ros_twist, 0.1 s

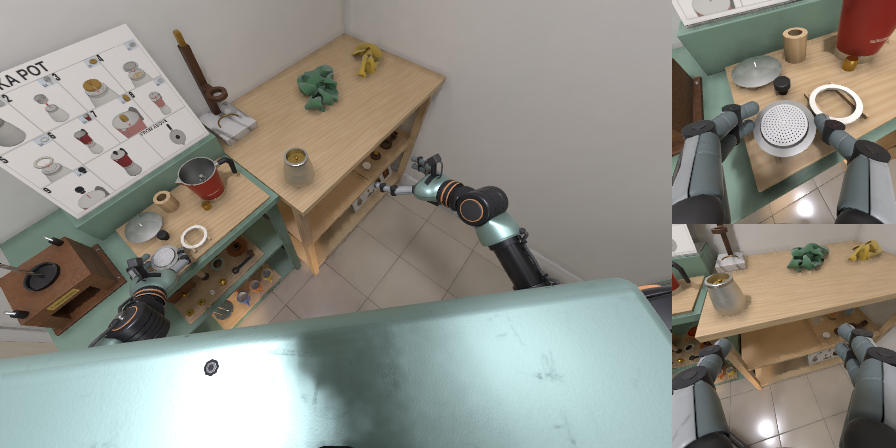R 519 -231 912, 78 43 -45, 48 -88 0, 118, tips 0 -68 145, 12 67 147, -12 67 147. L 390 415 829, 81 30 -50, 27 -95 -13, 63, tips 0 43 146, 12 -35 147, -12 -40 147. Base. Camera 115 -8 1430, 47 -6 -88, -13 -99 0

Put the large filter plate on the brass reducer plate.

right_twist: {linear: {x: 0.000, y: 0.000, z: 0.000}, angular: {x: 0.00, y: 0.00, z: 0.00}}
right_gripper: {position: 0.118}
right_thumb: {thumb_x: 0.000, thumb_y: 0.000, thumb_z: 0.000}
right_index: {index_x: 0.000, index_y: 0.000, index_z: 0.000}
right_middle: {middle_x: 0.000, middle_y: 0.000, middle_z: 0.000}
left_twist: {linear: {x: 0.025, y: -0.033, z: 0.042}, angular: {x: -0.01, y: -0.04, z: -0.13}}
left_gripper: {position: 0.048}
left_thumb: {thumb_x: 0.000, thumb_y: 0.000, thumb_z: 0.000}
left_index: {index_x: 0.000, index_y: 0.000, index_z: 0.000}
left_middle: {middle_x: 0.000, middle_y: 0.000, middle_z: 0.000}
cmd_vel: {linear: {x: 0.000, y: 0.000}, angular: {z: 0.00}}
